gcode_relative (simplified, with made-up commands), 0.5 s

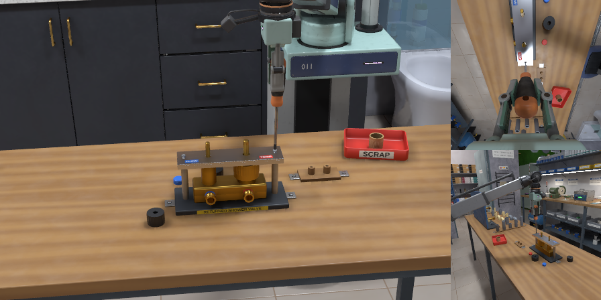R 829 -266 273, 0 0 -100, -100 2 0, 30. Base. Camera 2130 -461 798, -89 6 -46, 8 100 -2

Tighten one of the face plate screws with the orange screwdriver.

G91 G1 X0.1 Y1.6 Z0.1 A0.0 B0.0 C-63.8 S21.2
